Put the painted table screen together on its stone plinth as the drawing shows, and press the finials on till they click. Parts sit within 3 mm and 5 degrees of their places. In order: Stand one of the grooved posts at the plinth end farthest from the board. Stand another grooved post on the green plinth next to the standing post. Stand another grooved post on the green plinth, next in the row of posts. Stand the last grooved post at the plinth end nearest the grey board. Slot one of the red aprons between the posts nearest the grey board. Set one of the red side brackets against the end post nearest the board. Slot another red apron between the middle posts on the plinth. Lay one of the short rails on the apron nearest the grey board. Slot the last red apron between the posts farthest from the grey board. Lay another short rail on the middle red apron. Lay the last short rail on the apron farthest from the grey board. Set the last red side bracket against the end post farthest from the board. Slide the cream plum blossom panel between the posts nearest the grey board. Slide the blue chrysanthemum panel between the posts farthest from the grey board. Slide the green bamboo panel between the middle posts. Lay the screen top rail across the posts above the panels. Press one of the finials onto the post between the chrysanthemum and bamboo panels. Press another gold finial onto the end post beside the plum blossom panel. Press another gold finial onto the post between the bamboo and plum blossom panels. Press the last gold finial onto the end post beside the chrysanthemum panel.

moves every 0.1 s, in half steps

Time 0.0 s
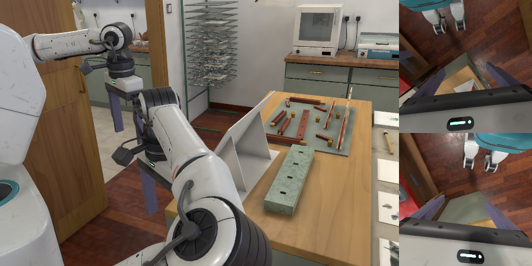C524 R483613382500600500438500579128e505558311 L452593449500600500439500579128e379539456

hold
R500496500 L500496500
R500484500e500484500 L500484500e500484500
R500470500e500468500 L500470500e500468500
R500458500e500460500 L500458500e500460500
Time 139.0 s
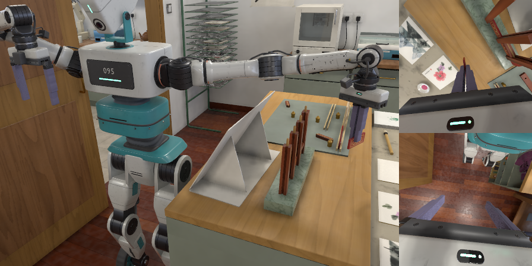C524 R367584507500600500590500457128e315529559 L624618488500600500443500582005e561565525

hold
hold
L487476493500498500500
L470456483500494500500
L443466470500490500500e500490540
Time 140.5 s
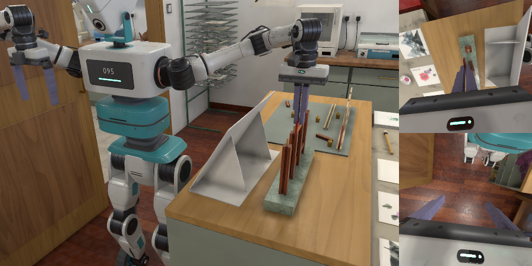C524 R367584507500600500590500457128e315529559 L572596477501600500411501546005e556548548

L462490498
L482500498500498502500
L492506499500498502500
L498506500
hold
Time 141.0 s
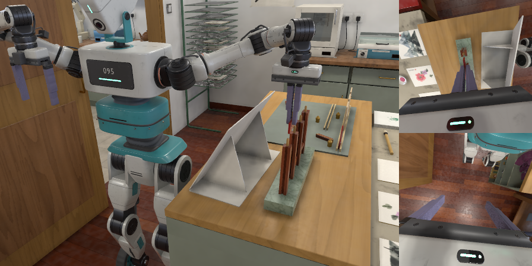C524 R367584507500600500590500457128e315529559 L569597477500600500410500544005e556548549

hold
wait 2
L500518498
L502534496
L502536498
L500530500
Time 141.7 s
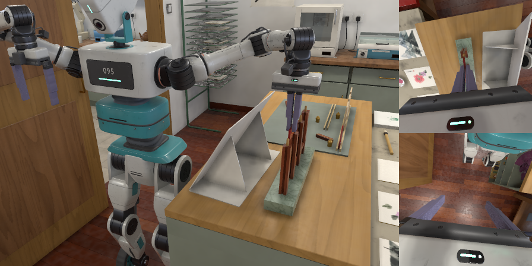C524 R367584507500600500590500457128e315529559 L569603476500600500410500544005e556549549

L500522500
L500516500
L500514500
L500512500
L500508500
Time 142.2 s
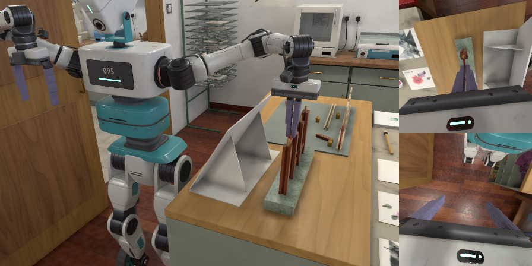C524 R367584507500600500590500457128e315529559 L569607476500600500410500544005e556550550

hold
hold
hold
L500532500
L500564500e506524503
L500574500
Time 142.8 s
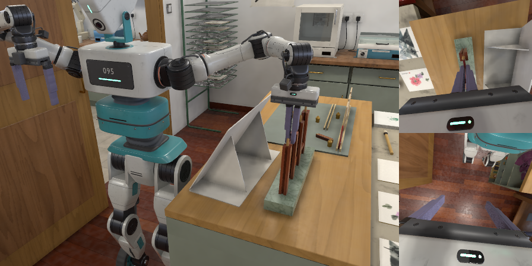C524 R367584507500600500590500457128e315529559 L569615476500600500410500544005e557553550

L500574498
L500576500
L500576500
L500574500
L500572498e505520494
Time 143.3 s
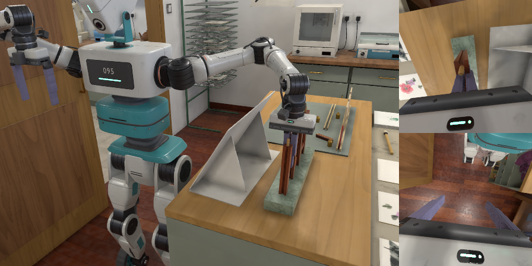C524 R367584507500600500590500457128e314529559 L569634476500600500410500544005e558557550

L500566498e505520494
L500556500500502500517e505518492
L502536500e502508496
L502518498
hold
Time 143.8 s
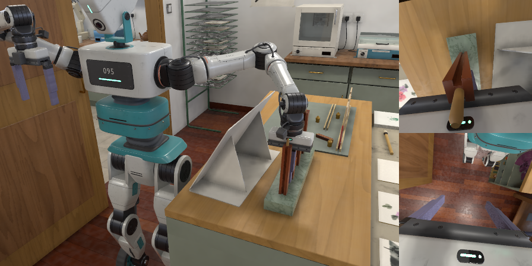C524 R367584507500600500590500457128e315529559 L569648476499600500410500545005e559560548

hold
L500500500
hold
hold
hold
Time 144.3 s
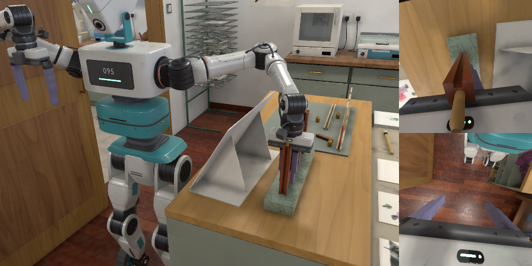C524 R367584507500600500590500457128e315529559 L569649476500600500411500545022e559560548

L500462502
L500424502500500500520
L500404502e495484514
L502398500
L508396501500500500500
